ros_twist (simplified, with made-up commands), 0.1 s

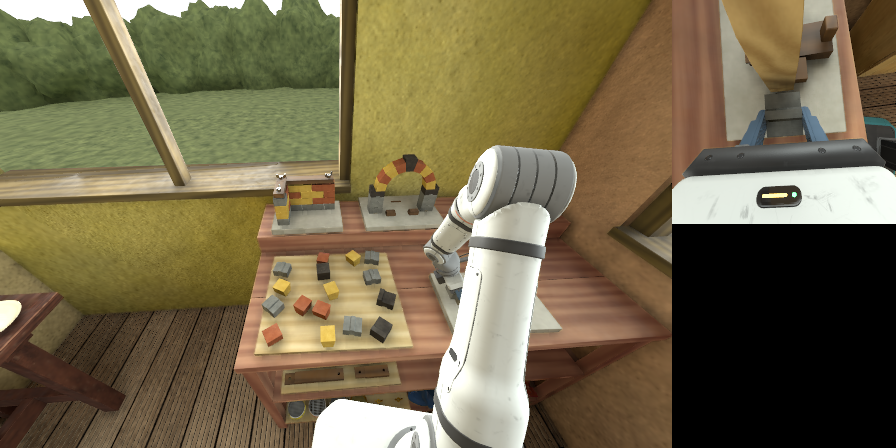R 529 -176 86, 7 -49 -87, -99 -15 0, 48. Base. Head 8 39. Camera 8 161 753, 77 10 -63, 13 -99 0

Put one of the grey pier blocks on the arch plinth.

twist: {linear: {x: 0.002, y: -0.012, z: -0.007}, angular: {x: 0.00, y: 0.00, z: 0.00}}
gripper: {position: 0.040}
cmd_vel: {linear: {x: 0.000, y: 0.000}, angular: {z: 0.00}}
head: {pan: 0.00, tilt: 0.00}
